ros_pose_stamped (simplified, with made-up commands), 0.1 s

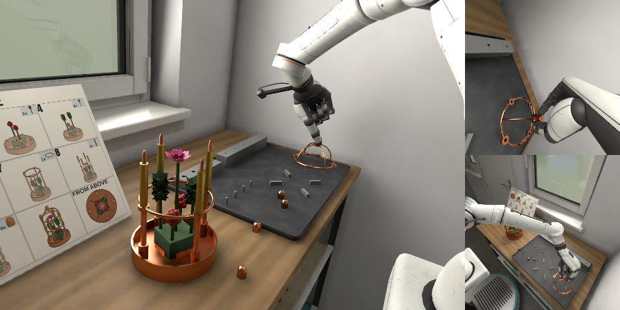R 474 -532 114, -48 -13 -87, 26 -96 0, 6, tips 21 46 177, 23 83 178, 9 64 90, -14 60 80, -31 59 73. Base. Camera 228 486 412, 44 -82 -36, -86 -50 11
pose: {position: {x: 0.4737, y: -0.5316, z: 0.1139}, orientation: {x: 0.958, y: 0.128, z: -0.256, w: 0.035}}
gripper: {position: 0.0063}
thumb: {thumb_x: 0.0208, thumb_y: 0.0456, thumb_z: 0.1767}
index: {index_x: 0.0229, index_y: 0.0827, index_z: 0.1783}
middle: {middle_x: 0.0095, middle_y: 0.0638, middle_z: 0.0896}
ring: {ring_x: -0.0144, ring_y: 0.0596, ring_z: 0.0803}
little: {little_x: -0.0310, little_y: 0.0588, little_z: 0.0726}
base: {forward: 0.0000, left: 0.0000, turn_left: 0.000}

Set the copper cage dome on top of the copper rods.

pose: {position: {x: 0.4807, y: -0.4965, z: 0.1304}, orientation: {x: 0.953, y: 0.158, z: -0.256, w: 0.038}}
gripper: {position: 0.0000}
thumb: {thumb_x: 0.0233, thumb_y: 0.0631, thumb_z: 0.1707}
index: {index_x: 0.0254, index_y: 0.0659, index_z: 0.1723}
middle: {middle_x: 0.0094, middle_y: 0.0637, middle_z: 0.0893}
ring: {ring_x: -0.0143, ring_y: 0.0615, ring_z: 0.0794}
little: {little_x: -0.0303, little_y: 0.0583, little_z: 0.0725}
base: {forward: 0.0000, left: -0.0002, turn_left: 0.000}
